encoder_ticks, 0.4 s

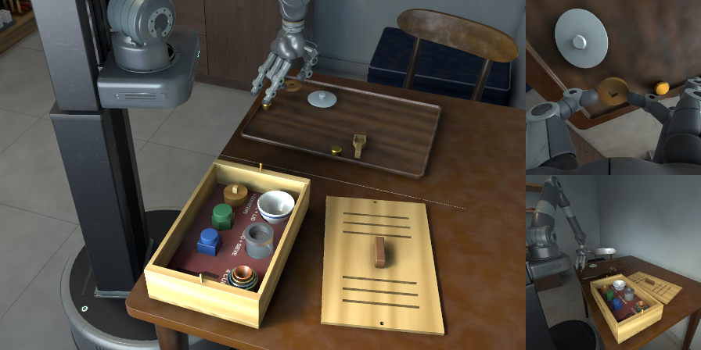R joints -51 33 -18 126 18 27 146, 409 245 49, 1 0 -100, -76 -65 -1, 45, tips 0 -36 158, 30 119 162, 0 32 160, -30 114 166. Torso joints 730. Base. Camera 357 -1231 936, -1 77 -64, 100 2 1
1463,2426,1841,3479,2251,2360,3706,45,0,-36,158,30,119,162,0,32,160,-30,114,166,730,0,0,2048

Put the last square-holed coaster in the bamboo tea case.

1499,2357,1756,3547,2273,2386,3752,29,0,-30,156,30,114,165,0,24,157,-30,108,170,731,0,0,2048
